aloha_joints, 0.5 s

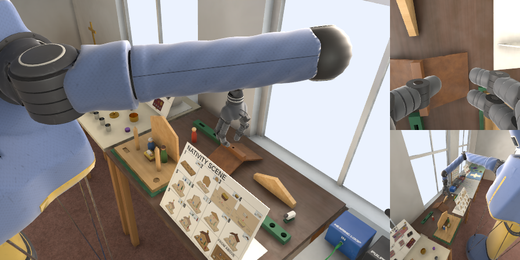R joints 96 47 -117 108 -67 -2 -7, 696 -296 239, -2 1 -100, -92 39 3, 34, tips 0 -29 176, 15 27 178, -15 27 178. Torso joints 918. Base. Camera -199 -813 1048, 63 49 -60, 61 -79 -1
[1.678, 0.814, -2.049, 1.886, -1.167, -0.030, -0.127, 0.22, 0.000, -0.029, 0.176, 0.015, 0.027, 0.178, -0.015, 0.027, 0.178, 0.918, 0.000, 0.000, 0.000]

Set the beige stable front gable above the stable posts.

[1.632, 0.894, -2.105, 1.717, -1.084, -0.034, -0.460, 0.25, 0.000, -0.031, 0.176, 0.015, 0.029, 0.178, -0.015, 0.030, 0.178, 0.919, 0.000, 0.000, 0.000]
